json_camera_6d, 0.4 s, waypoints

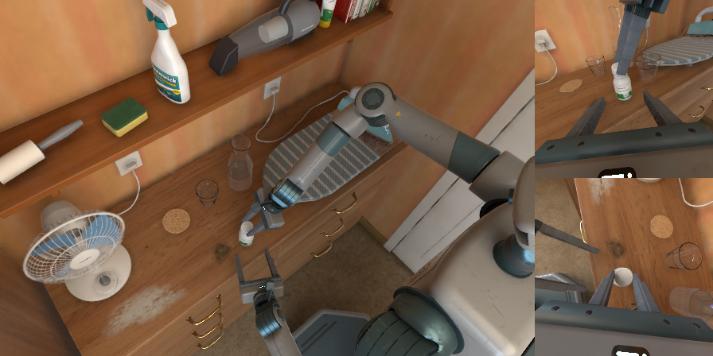R -64 163 1289, -48 49 73, -32 -87 37, 42. L -51 263 1282, -23 -56 79, 97 -13 19, 90. Camera 2121, 8 -55 -83
{"right": {"position": [-0.064, 0.163, 1.289], "rotation": [-0.816, 0.050, -0.576, -0.317, -0.872, 0.372], "gripper": 0.042}, "left": {"position": [-0.051, 0.263, 1.282], "rotation": [0.001, -0.815, -0.579, 0.972, -0.134, 0.191], "gripper": 0.090}}

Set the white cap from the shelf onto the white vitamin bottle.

{"right": {"position": [-0.064, 0.166, 1.295], "rotation": [-0.853, 0.041, -0.520, -0.334, -0.808, 0.485], "gripper": 0.032}, "left": {"position": [-0.070, 0.214, 1.337], "rotation": [-0.004, -0.811, -0.585, 0.973, -0.138, 0.185], "gripper": 0.090}}
